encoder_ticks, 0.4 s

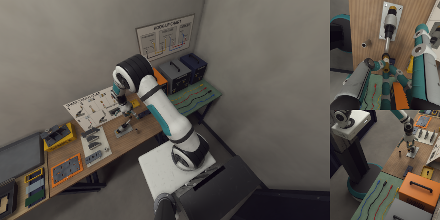R joints -19 44 98 0 38 58, 584 177 217, 0 0 -100, 77 -63 0, 9, tips 0 -11 146, 100 -32 140, 10 11 146, -4 10 145, -90 -29 145. Torso joints 892. Base. Camera 4 152 1006, 49 -27 -83, -48 -88 0
1835,2551,3163,2046,2480,2711,9,0,-11,146,100,-32,140,10,11,146,-4,10,145,-90,-29,145,892,0,0,2048

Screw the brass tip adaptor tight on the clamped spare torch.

1834,2553,3156,2050,2482,2997,8,0,15,126,101,-33,140,-6,-8,129,5,-10,130,-90,-29,145,892,0,0,2048
